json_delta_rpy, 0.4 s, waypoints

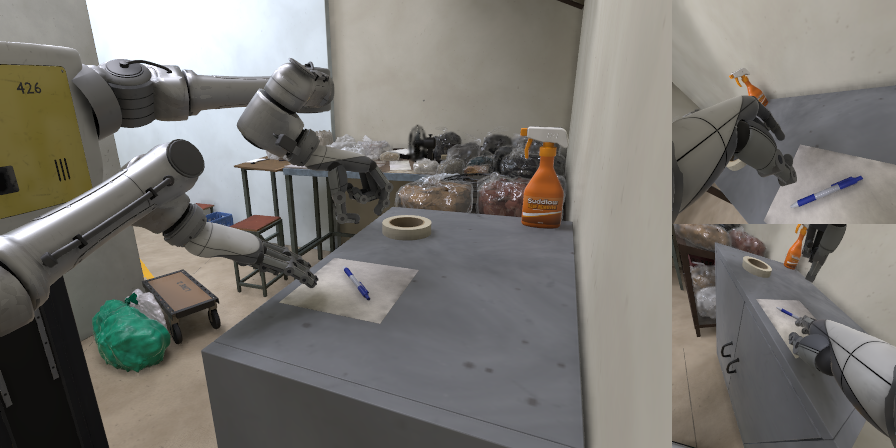R 419 139 915, -9 16 -98, 76 64 3, 37, tips 30 104 101, 29 155 104, 4 161 115, -19 155 106. L 567 303 1012, 28 4 -96, -68 -69 -23, 14, tips 16 -30 122, 18 -72 124, 7 -47 80, -11 -44 71. Camera 848 -335 1224, -45 84 -30, 89 46 -5

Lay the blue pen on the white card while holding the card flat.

{"right": {"position": {"x": 4.6, "y": -8.9, "z": 60.0}, "rotation": {"roll": 7.2, "pitch": -6.8, "yaw": -0.4}, "grip": 0.38, "thumb": {"thumb_x": -0.1, "thumb_y": -0.8, "thumb_z": 0.6}, "index": {"index_x": 0.0, "index_y": 0.4, "index_z": -0.2}, "middle": {"middle_x": 0.5, "middle_y": 4.1, "middle_z": -4.1}, "ring": {"ring_x": 0.1, "ring_y": 1.3, "ring_z": -0.6}}, "left": {"position": {"x": 5.2, "y": 11.7, "z": 20.0}, "rotation": {"roll": 0.3, "pitch": -6.3, "yaw": -0.1}, "grip": 0.14, "thumb": {"thumb_x": -0.2, "thumb_y": 0.0, "thumb_z": 0.0}, "index": {"index_x": 0.0, "index_y": 0.3, "index_z": -0.1}, "middle": {"middle_x": 0.0, "middle_y": -0.1, "middle_z": 0.2}, "ring": {"ring_x": 0.0, "ring_y": 0.0, "ring_z": 0.1}}}
